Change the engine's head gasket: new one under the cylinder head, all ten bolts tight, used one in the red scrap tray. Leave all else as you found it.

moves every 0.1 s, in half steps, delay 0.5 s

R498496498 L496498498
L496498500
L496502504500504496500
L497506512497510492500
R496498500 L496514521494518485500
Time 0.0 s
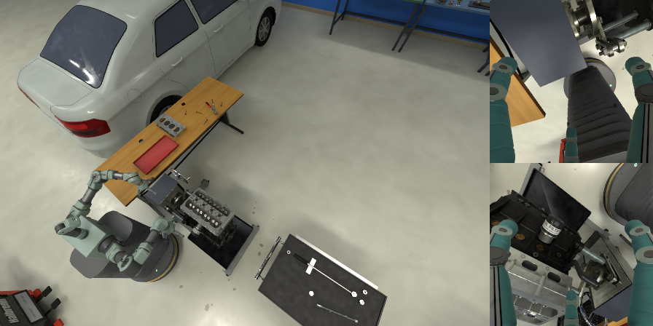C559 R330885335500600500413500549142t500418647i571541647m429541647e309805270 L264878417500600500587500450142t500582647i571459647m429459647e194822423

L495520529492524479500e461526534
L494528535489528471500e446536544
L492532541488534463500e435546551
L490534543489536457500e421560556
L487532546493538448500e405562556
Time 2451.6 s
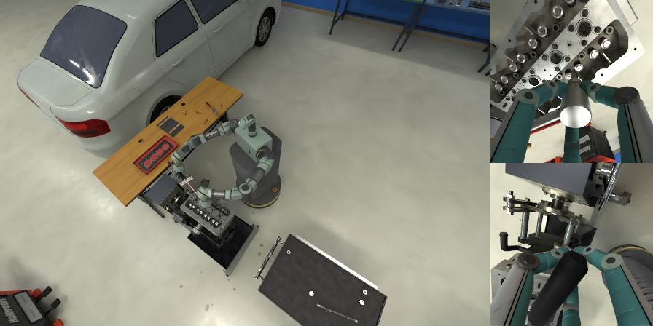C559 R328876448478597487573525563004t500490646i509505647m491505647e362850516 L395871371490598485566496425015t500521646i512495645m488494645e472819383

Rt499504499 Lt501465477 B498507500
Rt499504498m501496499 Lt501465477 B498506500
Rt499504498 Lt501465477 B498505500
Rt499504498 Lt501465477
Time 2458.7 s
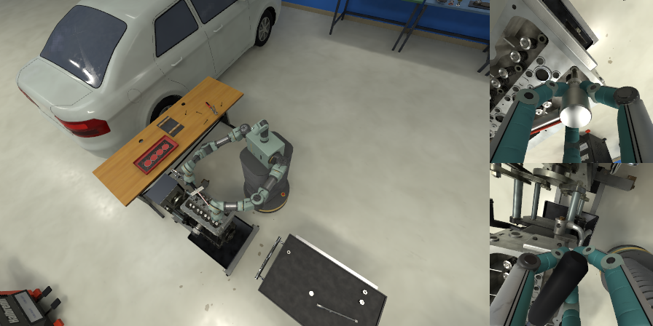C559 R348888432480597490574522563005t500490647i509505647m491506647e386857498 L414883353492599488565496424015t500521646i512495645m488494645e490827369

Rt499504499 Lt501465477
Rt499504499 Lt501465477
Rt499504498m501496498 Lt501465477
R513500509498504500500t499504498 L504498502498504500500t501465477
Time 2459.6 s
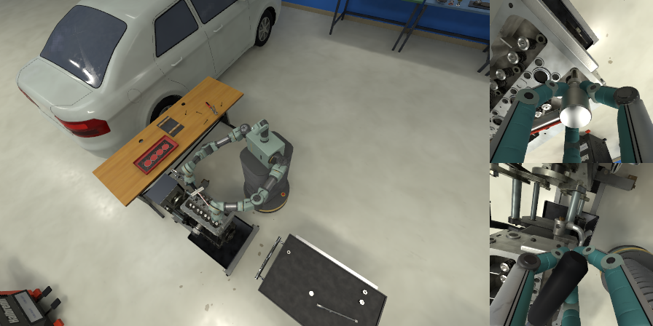C559 R348890432480597490574522563004t500490646i509505647m491505646e386858498 L414885353492599488564496424015t500521646i512495645m488494645e490828369

R592528551496530496500t499502499m500502501 L506498501496528498500t501465477
R600524550495530494500t499502499e493506547 L506496501496530498500t501465477
R605516547497532494500t499503499e492494541 L506496501496530496500t501465477
R609514545497530494500t499503499e493488531 L506496501496530496500t501465477
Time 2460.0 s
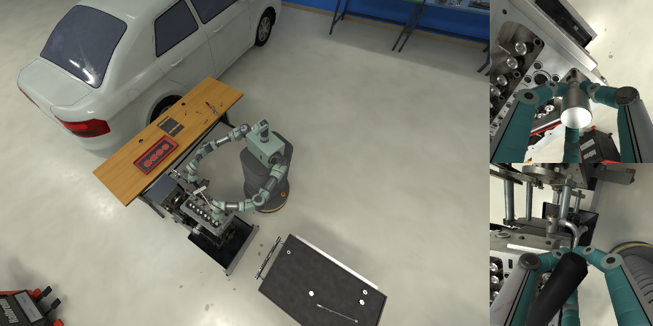C559 R355893437478597489579524556003t500491646i509505647m492503645e384862505 L414885354489598485557494418015t500521646i511495645m488494645e492829367

R613512539497532494500t499503498m499501500e494480517 L506496499497530494500t501465477
R616514534497532494500t499504498e495480507 L506496499498532496500t501465477
R618512528497532494500t499504498e497476488 L506496499498532496500t501465477i469524469
R621512524497532494500t499506498e498478478 L506496499496532496500t501465477
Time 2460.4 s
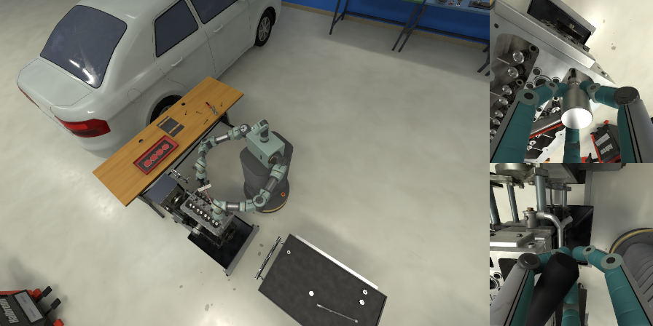C559 R370899445478597490588524540004t500490647i509505647m492504646e382863517 L415885354487598484543491410015t500521646i511495645m487495645e493830366

R622510517497530494500t499506498 L506496499496530496500t501465477
R626510513495530494500t499507497 L504496500496530496500t501465477
R627510507496530496500t499508497 L504496500496530496500t501465477i470525469
R629510503496532496500t499510497 L504496500495532494500
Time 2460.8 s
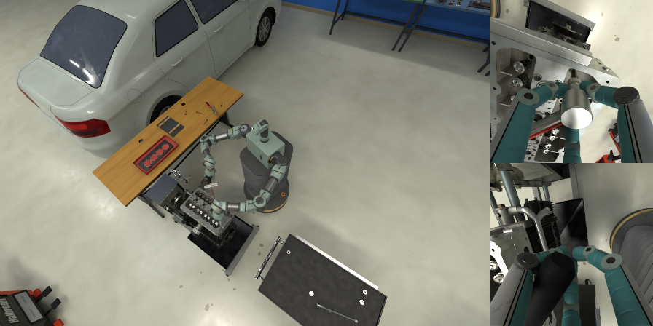C559 R388902452479597493595522522006t500488647i509505647m491505646e381860521 L415885354488598485525489404015t500521646i511494645m487495645e494831366

R630508496498532496500t499511496 L504496500498532496500
R632508490498532496500t499512496e531480390 L504496500498532496500
R623506487498530496500t499513495 L504496500498528496500
R607504485498526496500t499513495 L504496500498524496500t501465477m527521476
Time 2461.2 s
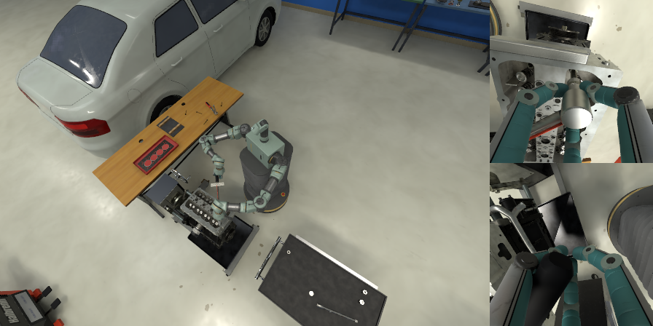C559 R409904454481598494598519502007t500486647i509505647m491505646e381854515 L415885354487598485504486401015t500521646i511494645m487495645e494832365

R587502485498520498500t499514495 L504496500498520498500
R569500487500514500500t499515495 L504496500498516500500
R553500490500510502500t499515494 L502496500498510500500
Rt499515494
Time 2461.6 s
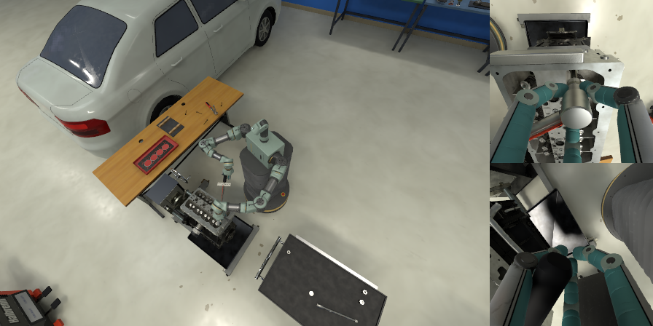C559 R428906453483599496597516483007t500486648i509505647m491505646e385850499 L416885353488598486485484402015t500521646i511494645m487495645e494833365

Rt499516494 L502496502
Rt499515494
Rt499515494
Rt499515494 Lt501465477i471526469
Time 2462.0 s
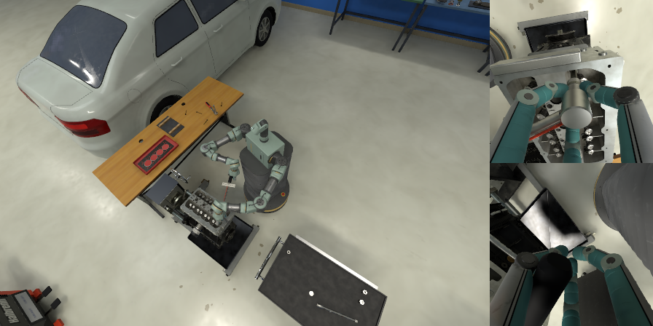C559 R438907452485599497596513474007t500487648i509505647m491505646e388848491 L416885353488598486476484404015t500520645i511494645m487495645e494834365

R506494499500496504500t499515494 L502496502500496502500
R483492506501490506500t499515494 L502496502500490500500
R459488512501484508500t499514494 L500496502502484500500
R447482514501480508500t499512494e479506552 L498494504502480500500
R457470513501484508500t499509495 L500488504500482500500
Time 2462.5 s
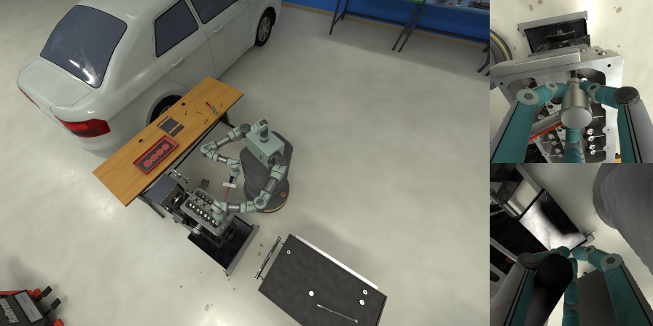C559 R439907451486599497595513473005t500489647i509505647m491505646e389848489 L416885353488598486475483405015t500521646i511494645m487495645e494834365

R475458509501490506500t499506496 L502482504
R492452505t499504497 L504474504
R502454504t499503498 L505468506500498500500
R495462507500496502500t499502499 L505468506500496500500
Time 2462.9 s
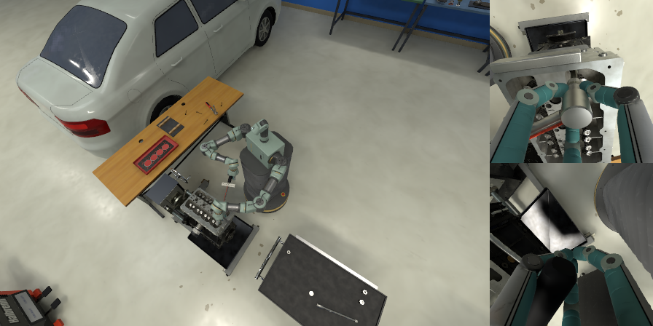C559 R434907453485599497597514479001t500495645i509506647m491506646e387849493 L416885353489598486480484403015t500521646i511495645m487495645e493833366

R477470506500492502500t499501499 L503476506500492502500
R454478507500488504500t499500500m501497500 L501484506500486502500
R439486508500484504500t499499500 L498492504500482504500
R426488508500480504500t499499500m501496500e484528562 L500494504502480504500
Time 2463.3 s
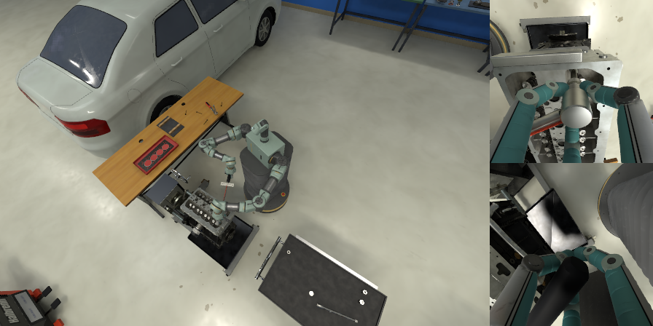C559 R430900454483599496598516485002t500496644i509507647m490507647e384843499 L416883354490598486486484402015t500521646i512495645m488494645e492831367

R418488507502478504500t499499500m501496499e483536568 L502494504502478504500
R408484502502476504500t499499500e487536566 L502492504502474504500
R399482498503472506500t499500500e490536561 L502492504500470504500
R389482492503470506500t499500499m501496499e493538553 L500494504502468504500
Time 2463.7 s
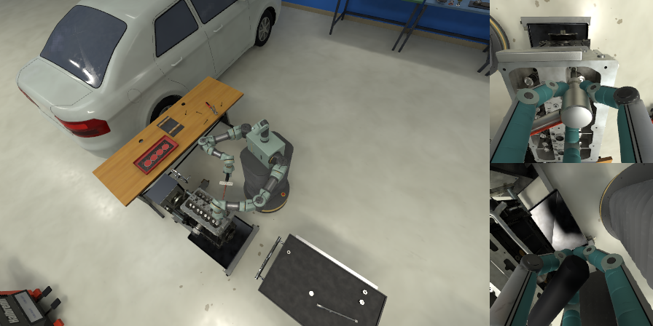C559 R425897455482598496598517490003t500494645i509506647m491507647e383841502 L416880354490598486492485402015t500521646i512495645m488494645e492830367

R382480486503466506500t499501499m501496499e498538538 L500494504503466506500
R377478479503466506500t499501499e502542520 L500494502503464506500
R376476471503464508500t499501499 L502496502503464506500
R377474463501464508500t499502499m500497499 L502494502503464506500
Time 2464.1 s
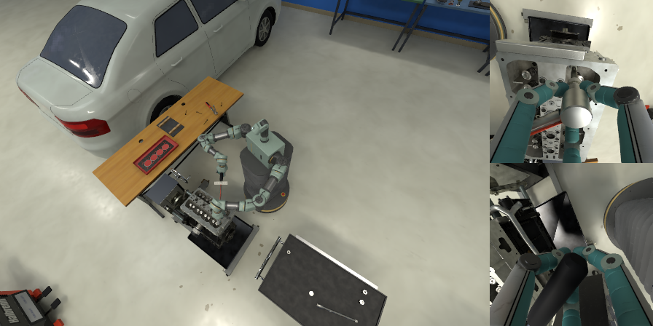C559 R410895456481598495598519503004t500491646i509505647m491506647e381846513 L415880354490598486505486401015t500521646i512495645m488494645e492829367

R381474456501464508500t499502499 L502494502505464506500
R389474453501466508500t499502499 L502494502505464506500
R400476450503468506500t499502499m500497499e512514442 L502494500503468506500
R419478456503472506500t499503499 L502494500502474504500
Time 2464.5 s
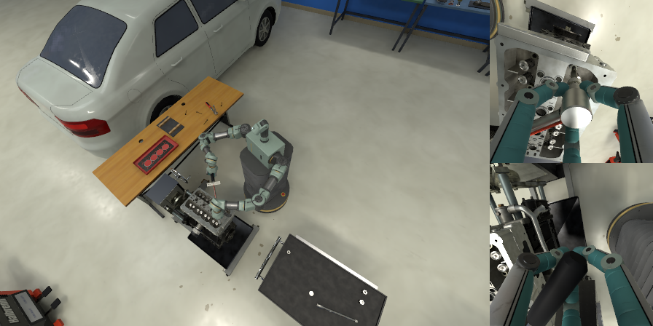C559 R386892452480598493594521526005t500489646i509505647m492505647e380854521 L415880354490598485528489405015t500521646i512495645m488494645e492828368

R444482466501480506500t499503499 L504494502500480504500
R463484476499486506500t499503499 L504494502500486502500
R474486481498490504500t499503499 L504494502500490502500
R482486486t499502499 L504492502500492500500
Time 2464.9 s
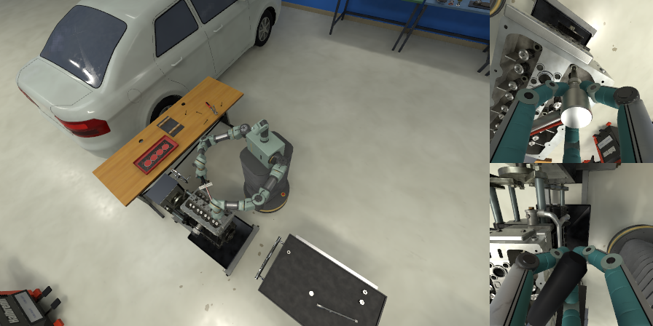C559 R366889444479597490586523545005t500489646i509505647m491505647e382858515 L415880354490598486548492413015t500521646i512495645m488494645e492826368

Rt499502500
Rt499502500 L504494502500498500500
Rt499503499
Rt499503499
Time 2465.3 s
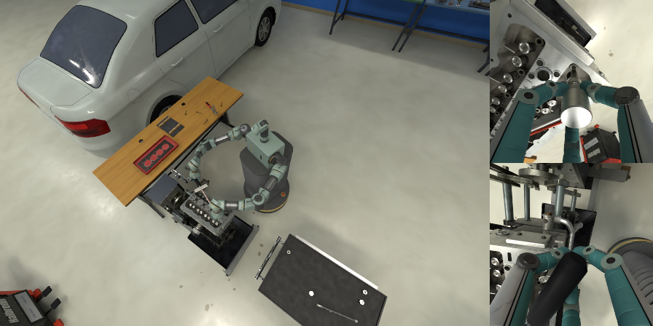C559 R357888439478597489581524554005t500490646i509505647m491505647e383858510 L414880354490598485556494417015t500521646i512495645m488494645e492826368

Rt499503499
Rt499503499 Lt501465477i470524470m527522476
Rt499503498
Rt499503498
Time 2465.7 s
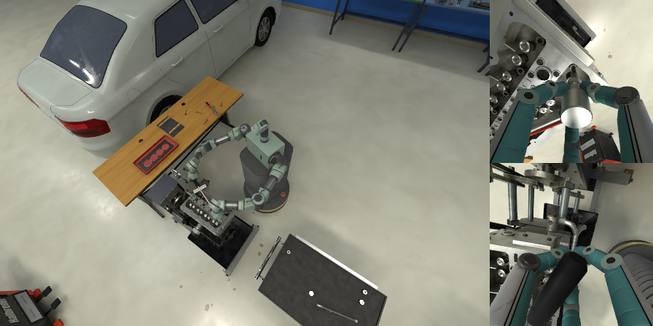C559 R355887438478597489579525556005t500489647i509505647m491505647e383858507 L414880354490598485558494419015t500521646i512495645m488494645e491826368

Rt499503498
Rt499503499
Rt499502499
Rt499502499
Rt499502499
R504494502500500500500t499503499 L504496502
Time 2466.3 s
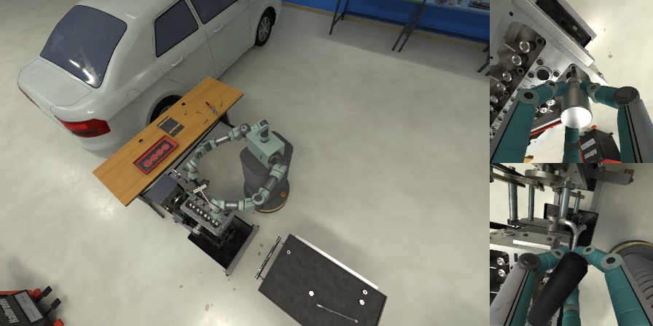C559 R355887438477597489579525555004t500490647i509505647m491505647e383859507 L415880354490598486558494419015t500521646i512495645m488494645e492826368

R502498502t499503499 L504500502
R502500502t499503499 L504504502
R502502502t499502498 L502506500
R502502502t499502498 L502506500
R502504502t499502499 L502504500
R502504502t499502499m501496499 L502504502
R502504502t499503499 L502504500
R502502500t499503499 L504504500e490506505
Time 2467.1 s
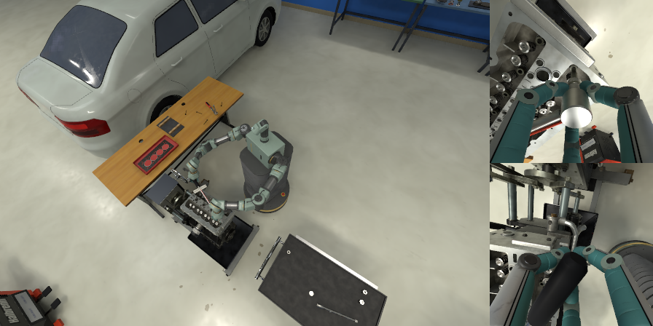C559 R355888438477597489579525556005t500490647i509505647m491506647e383859507 L415881354490598486558494419015t500521646i512495645m488494645e492826368

R502504500t499503499 L502506500e488508505
R502504500t499503499 L504506500t501465477m527523475e490506505
Rt499503499 Le490506505
Rt499503499 L504498502
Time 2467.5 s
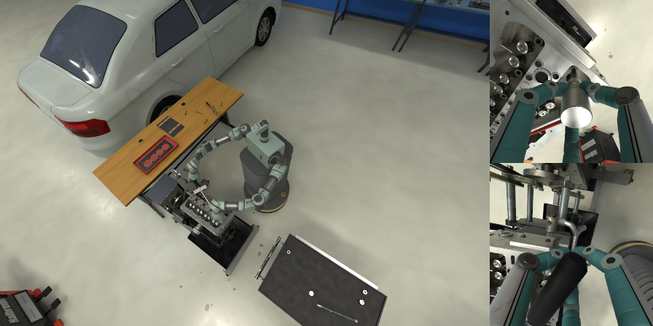C559 R355890437477597489579525556005t500490646i509505647m491505647e384861507 L414883354490598486558494419015t500521646i512495645m488494645e491828368

Rt499502499
Rt499502499
Rt499502499
R507498505500502500500t499503499 L504498502500500500500
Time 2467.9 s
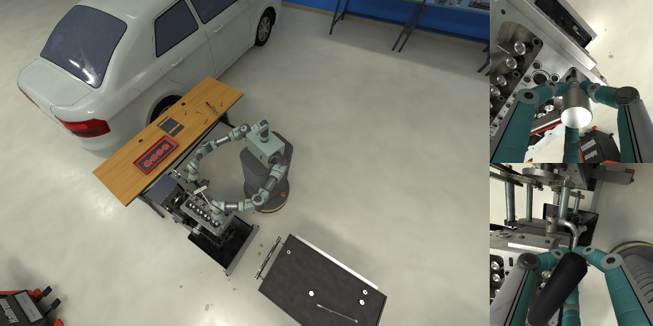C559 R355892437477597489579525556005t500490646i509505647m491505647e384862507 L414885353490598486558494419015t500521646i512495645m488494645e491828368

R519506512500506500500t499503499 L504498504498506500500
R535514523498512498500t499503499 L506498503496510502500
R549522529498516498500t499503499 L506498503496516502500
R562528536498518496500t499504498 L506498503496518500500
R574532538498520496500t499507497m500502500 L506498503496522498500
R585530541497524494500t499510496m500503501 L506498501496524498500
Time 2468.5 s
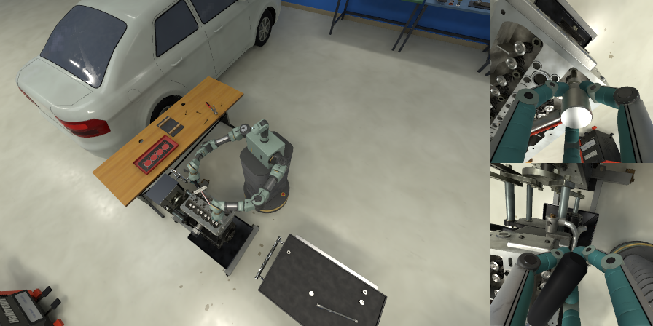C559 R355892437477597489579525555005t500490647i509505647m491505647e384862507 L414885353490598486558494419015t500521646i512495645m488494645e491828368

R595526542497524494500t499515494 L506498501496524498500
R603520542497524494500t499518493e495500533 L506498501496526496500
R606518537496524496500t499519493e497498524 L506498501496526496500
R608516535496524496500t499520492e498498516 L506498499498526496500
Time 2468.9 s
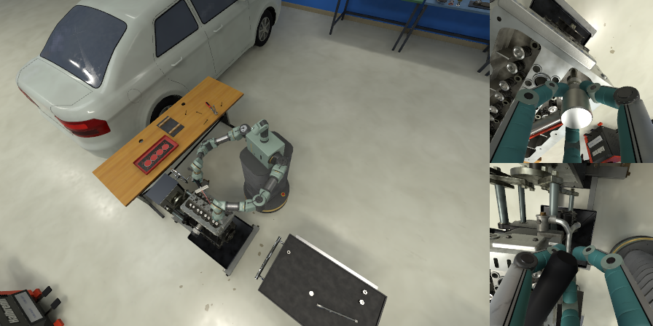C559 R363896442477597490585525546010t500480650i509505647m492502646e383863514 L415885354488598485549492413015t500521646i511494645m487495645e493829367

R610514531496524496500t499522492e498492504 L506498499498526496500
R614514528496524496500t499523491 L506498499498526496500t501465477i471526471m529521475
R617514524498526496500t499523491 L506498499498526496500
R619514522498526496500t499523491 L506498499498526498500
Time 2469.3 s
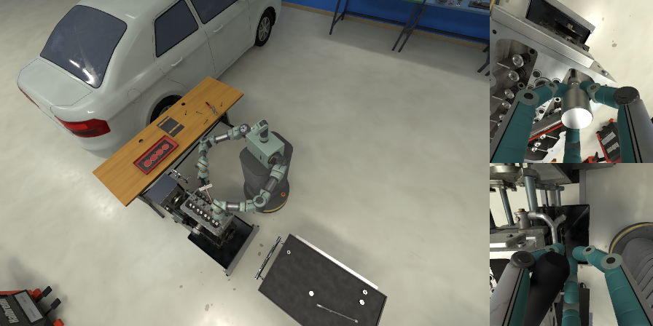C559 R374899448478597492591523535010t500481649i509505647m492505647e382862519 L415885354488598484537490408015t500521646i511494645m487495645e494829366

R620514518498524496500t499523490 L504498502498526498500
R620514514498522496500t499523490 L504498502498526498500
R618512510498522498500t499523490 L504498502498526496500
R613512506498520498500t499523489e510492441 L504498502498524498500
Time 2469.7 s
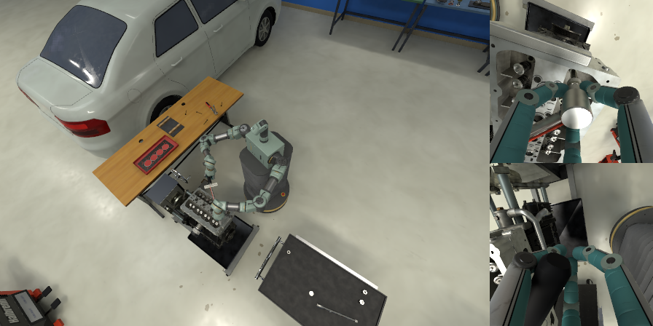C559 R390902452479598494596521518007t500485648i509505647m492505647e381858521 L415885354488598485521488403015t500521646i511494645m487495645e494830366

R607508503498520500500t499523489 L504498502498522498500
R603508501500518500500t499522489 L504498502498520498500i472527470m529520475
R599506500500516500500t499522490 L504498502498520498500
R594506498500514500500t499522490 L504498502498518498500
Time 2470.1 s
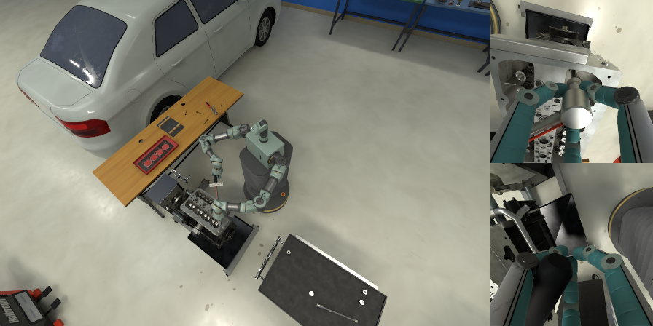C559 R403903454481598495598519505006t500487647i509505647m492505647e381855518 L415885353488598485509486401015t500521646i511494645m487495645e495831365

R592504496500514502500t499521490 L504498502500518500500
R588504495502514502500t499522490 L504498502500516500500
R584502493502512502500t499522490 L504498502500516500500
R580502492502512502500t499522490 L504498502498514498500
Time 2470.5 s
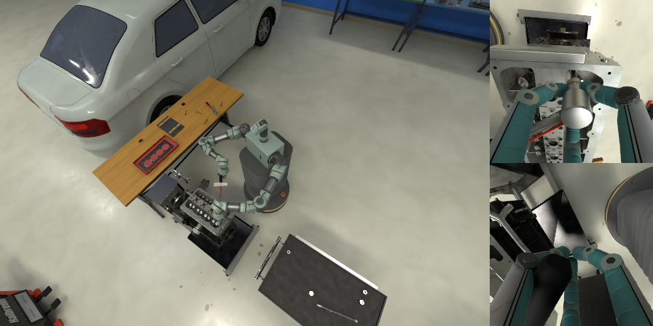C559 R415905454483598495598517493005t500489647i509505647m491505647e382853511 L416885353488598485497485401015t500521646i511494645m487495645e495832365

R576502492502510504500t499522490e523490433 L504498502498514498500m530519475
R573502490502510504500t499522490e527488431 L504498502500514498500
R571502491503508506500t499522489e529490431 L504498502500512500500
R569500491505508506500t499522489 L504498502500512500500
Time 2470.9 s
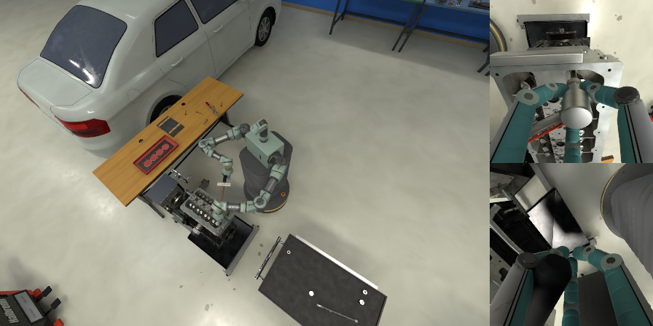C559 R425906454485599495598514484005t500488647i509505647m491505647e383851504 L416885353488598486488484402015t500521646i511494645m487495645e495833365

R565500491505508506500t499522489 L504498502500510500500i473528470m530518475
R559500490505508506500t499522490 L504498502500510500500
R552498493t499521490
Rt499521490
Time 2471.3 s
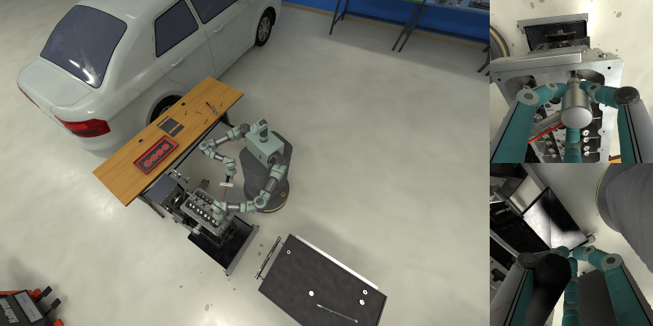C559 R432907453487599495597512478005t500488647i509505647m491505647e385850497 L416885353488598486480484403015t500521646i511494645m487495645e495833365

Rt499521490
Rt499521490
Rt499521491
R526496497505498508500t499521491 L504498502500500502500
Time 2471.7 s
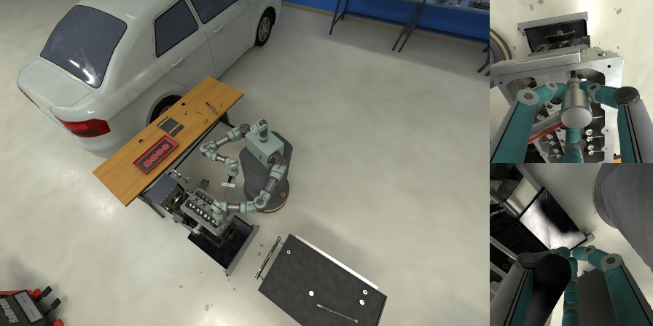C559 R437907452487599496596511473005t500489646i509505647m491505647e388850492 L416885353488598486476483404015t500521646i511494645m487495645e495833365

R496494504505488510500t499521491 L502498502500492502500
R463492512505480512500t499522490 L500496502502482502500
R437484517505474512500t499521490e478506561 L500494504502474502500
R431476517507474511500t499518491 L498492504502474500500
R453462513505480512500t499514492 L502486504500482500500
R481454510t499511494 L505480506
